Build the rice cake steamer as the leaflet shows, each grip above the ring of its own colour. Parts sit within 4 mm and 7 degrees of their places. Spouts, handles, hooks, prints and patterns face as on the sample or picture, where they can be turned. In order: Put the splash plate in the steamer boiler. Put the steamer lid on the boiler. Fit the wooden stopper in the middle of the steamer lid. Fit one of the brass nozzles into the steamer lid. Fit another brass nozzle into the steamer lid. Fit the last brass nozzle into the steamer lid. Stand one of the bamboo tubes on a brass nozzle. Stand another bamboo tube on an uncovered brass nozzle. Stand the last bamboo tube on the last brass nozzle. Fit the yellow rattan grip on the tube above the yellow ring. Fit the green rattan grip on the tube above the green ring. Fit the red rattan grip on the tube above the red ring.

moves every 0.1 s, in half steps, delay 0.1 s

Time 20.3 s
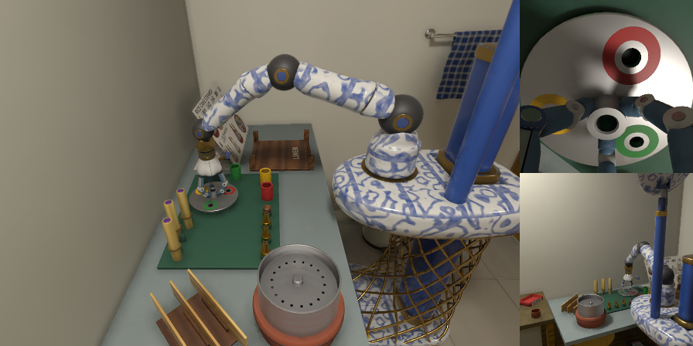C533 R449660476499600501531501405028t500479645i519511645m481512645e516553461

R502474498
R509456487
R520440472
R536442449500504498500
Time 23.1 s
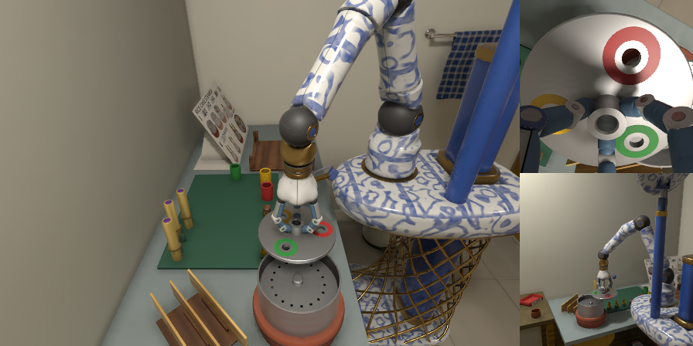C533 R516620380500600502487502401028t500479646i519511645m480512645e564505419

hold
R499500490
R498500476498502500500
R496502452498502502500
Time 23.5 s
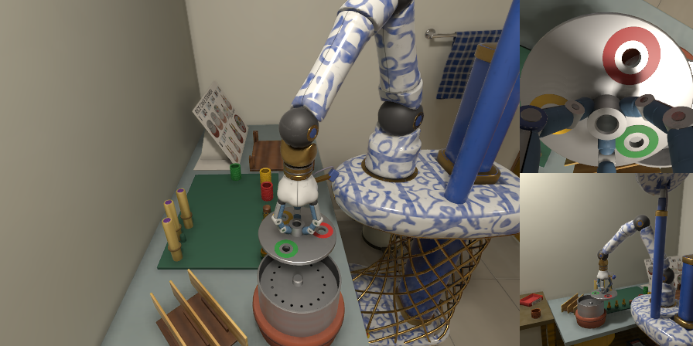C533 R516620378500600501487501401028t500479646i519511645m480512645e563506418

R495504434498504502500
R496506422498504502500
R494506420498504500500e488524453
R495504434498504500500
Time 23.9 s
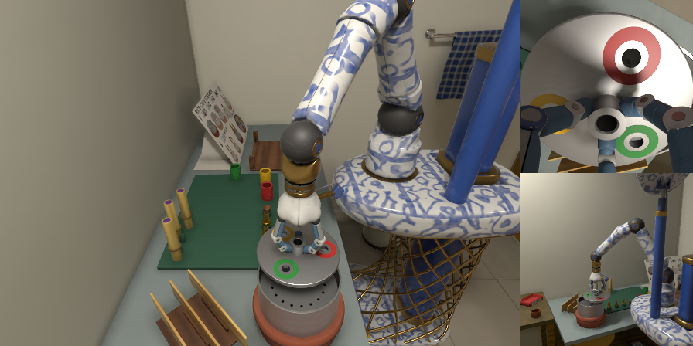C533 R515622362499600500484500401028t500479646i519511645m480512645e560510409

R498506452
R498510476498502502500
R499516490
R500516498
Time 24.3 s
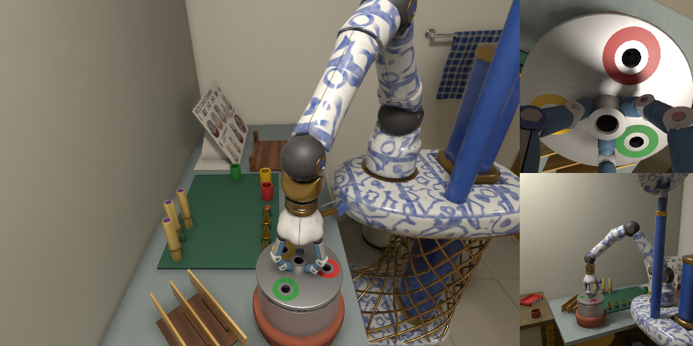C533 R515624355499600500483500402028t500479646i519511645m480512645e559514404

R500514500
hold
R500502502
hold
hold
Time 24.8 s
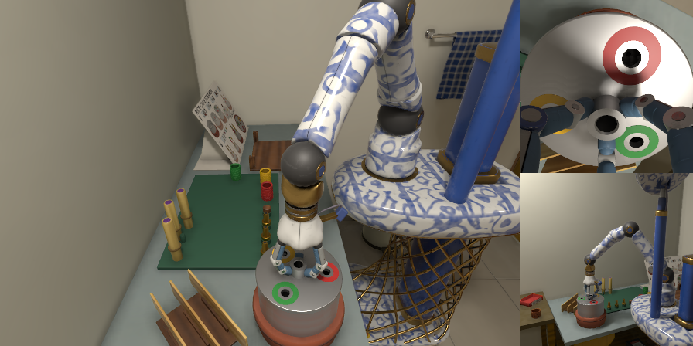C533 R515626355498600499483499402028t500479645i519511645m480512645e558514404

R502504502t500516493i479488489m520487489
Rt500501500i499500500m501500500
Rt500499500i501500500m499500500
R500504500t500499500i501501500m499500500
Rt500498500i501500500m499500500
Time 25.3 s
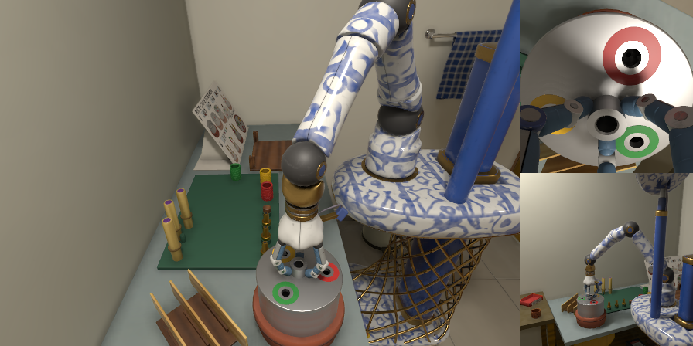C533 R515626355498600499483499402033t500476646i521513646m478513646e558514404

Rt500498500i501501500m499501500
Rt500497499i502501499m498502499
hold
Rt500498500i502501500m499501500
Rt500498501i502501501m499500501
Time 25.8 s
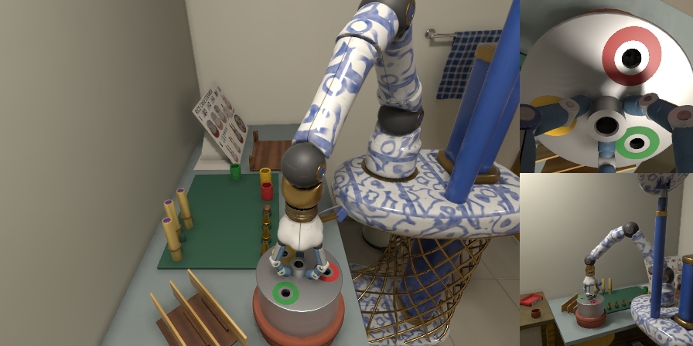C533 R515626355498600500483499402038t500473645i523514645m476514645e558514404

R500492502t500495501i505502501m496502501
R500480500t500495501i505502501
R500462500t500500501i501500500m500500501
R500446502t500502500i499499500m501499500
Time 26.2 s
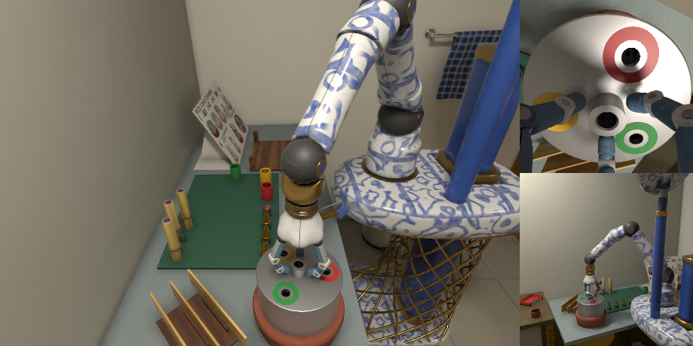C533 R515622355498600499483499402046t500469647i527516646m473516647e559513405

R497448514498500500500
R493470535496502502500
R489490563494504506500
R486502587491504513500
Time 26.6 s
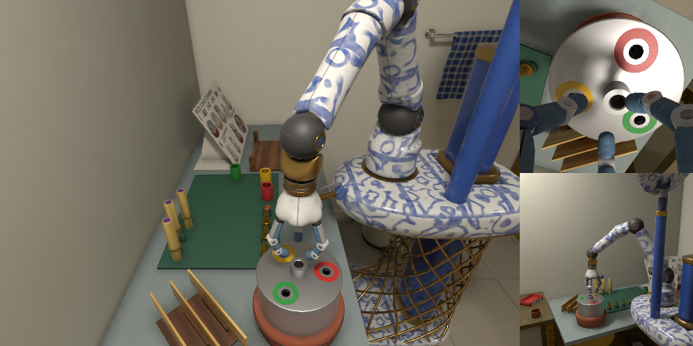C533 R513615363496600497481496402042t500471647i525514646m475515646e563508413

R486512601487506517500
R484524606487508519500
R484534604489508519500
R486538603491508519500
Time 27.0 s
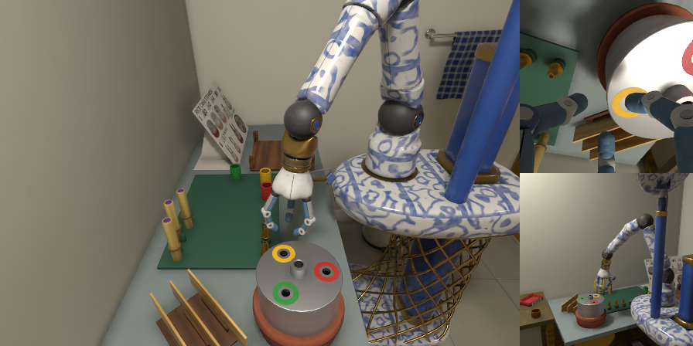C533 R509620384482598488478484404042t500471647i525514646m475515646e568502424

R486540603497510514500
R484540602503510508500
R481542598506510502500
R481544598508510497500
